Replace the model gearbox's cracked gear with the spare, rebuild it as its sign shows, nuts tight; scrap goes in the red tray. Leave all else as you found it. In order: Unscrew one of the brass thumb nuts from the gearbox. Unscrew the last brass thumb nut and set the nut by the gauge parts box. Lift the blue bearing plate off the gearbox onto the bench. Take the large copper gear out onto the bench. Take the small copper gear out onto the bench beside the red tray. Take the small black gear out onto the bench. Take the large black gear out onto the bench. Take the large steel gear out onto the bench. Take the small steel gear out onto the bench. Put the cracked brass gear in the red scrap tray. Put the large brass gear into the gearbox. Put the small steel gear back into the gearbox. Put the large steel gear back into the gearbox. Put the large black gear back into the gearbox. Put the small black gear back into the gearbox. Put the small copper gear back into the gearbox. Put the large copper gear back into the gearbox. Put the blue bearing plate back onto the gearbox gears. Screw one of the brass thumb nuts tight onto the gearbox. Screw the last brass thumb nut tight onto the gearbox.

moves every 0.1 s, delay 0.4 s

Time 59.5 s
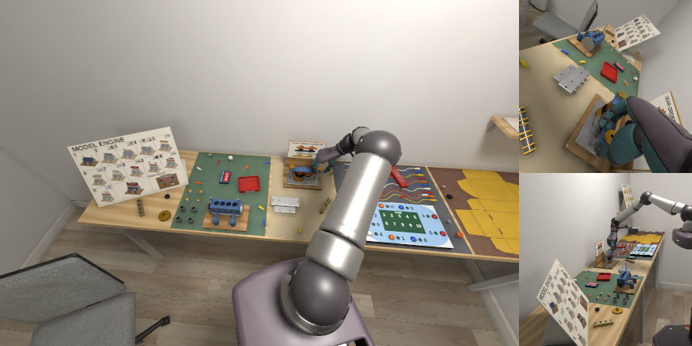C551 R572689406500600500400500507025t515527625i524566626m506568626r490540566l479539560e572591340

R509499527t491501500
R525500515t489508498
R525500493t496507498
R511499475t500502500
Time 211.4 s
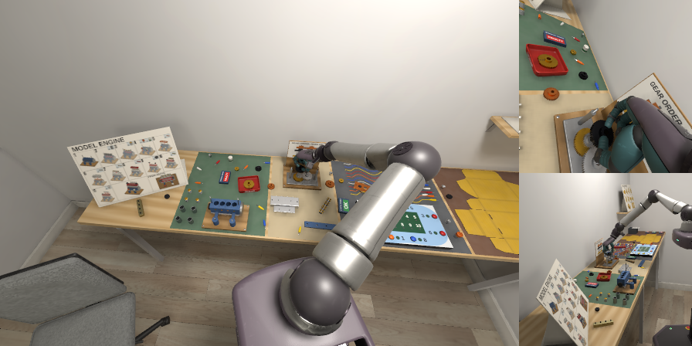C551 R551696414498600502435497576007t518531606i518561608m507545563r490542556l478541551e587588327

R499506499t500502499i500497499
R500501499t500499500i500501500
Rt500496500i500503500
Rt500495500i500505500
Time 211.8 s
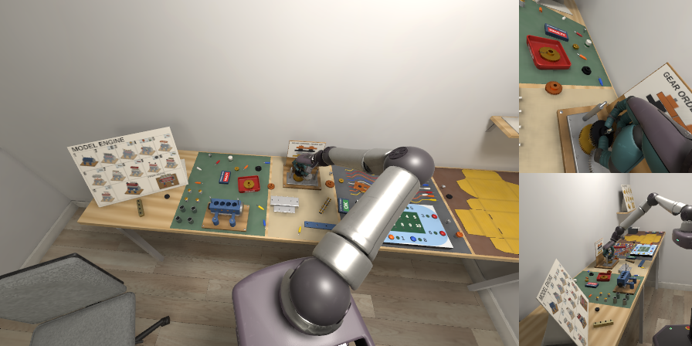C551 R551703414498600502435497576007t518531606i518561608m507545563r490542556l478541551e588594329

Rt499495500i499506499m500499505r500500503l500500503
Rt499498500i499504500m500499506r500499504l500499503
Rt499500500i499501500m500500506r500498507l501498506
Rm500500506
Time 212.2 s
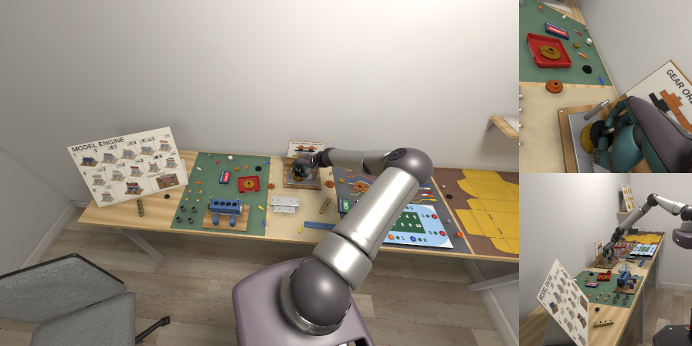C551 R551704414498600502435497576011t518529607i518563608m507545563r490542556l478541551e588595329

R499493499m500500505r500499505l500500503
R499484499r500500502l500500502
R497473499m500500502r500500502
R494466498
